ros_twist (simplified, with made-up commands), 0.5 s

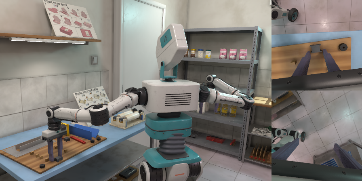R 220 -439 172, 0 0 -100, 0 -100 0, 128. L 57 679 29, 0 0 -100, -65 76 0, 46. Base. Camera -1148 631 635, 93 -32 -19, -32 -95 3

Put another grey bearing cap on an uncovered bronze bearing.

right_twist: {linear: {x: 0.000, y: 0.000, z: 0.000}, angular: {x: 0.00, y: 0.00, z: 0.00}}
right_gripper: {position: 0.128}
left_twist: {linear: {x: 0.002, y: -0.001, z: 0.013}, angular: {x: 0.00, y: 0.00, z: 0.00}}
left_gripper: {position: 0.027}
cmd_vel: {linear: {x: 0.000, y: 0.000}, angular: {z: 0.000}}
